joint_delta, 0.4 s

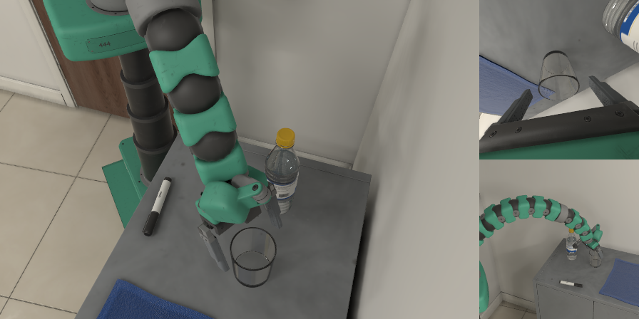R joints -5 19 7 16 3 12 -26, 778 -15 1000, 39 10 -91, -25 97 0, 110. Torso joints 435. Camera 1063 -175 1648, -55 27 -79, 45 90 0

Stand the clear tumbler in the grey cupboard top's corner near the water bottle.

R483525507484521498482496
